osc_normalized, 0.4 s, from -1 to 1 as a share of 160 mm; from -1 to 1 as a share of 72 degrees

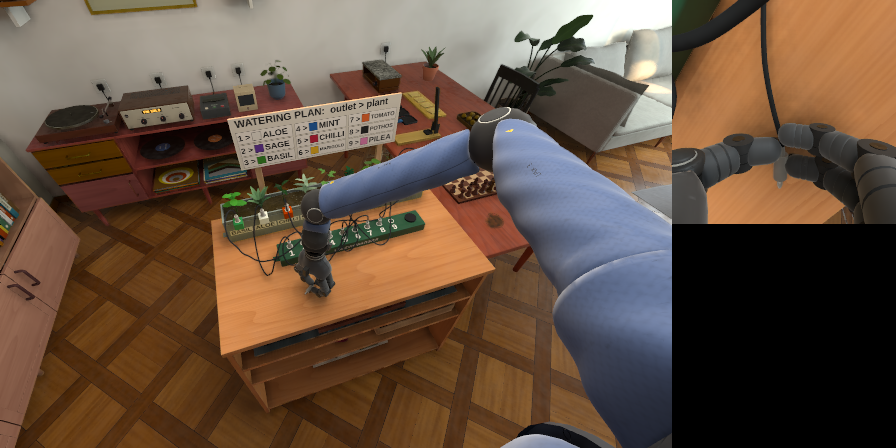R 695 -19 28, 3 7 -100, -70 -71 -7, 0, tips 0 -14 158, 15 4 160, -15 12 160. Base. Camera 139 -15 920, 68 -10 -73, -14 -99 0

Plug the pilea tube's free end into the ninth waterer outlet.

[-0.088, -0.411, 0.194, 0.072, -0.131, -0.106, 1.00, 0.000, 0.010, -0.003, 0.000, 0.000, 0.000, 0.000, -0.007, 0.002, 0.000, 0.000, 0.000]
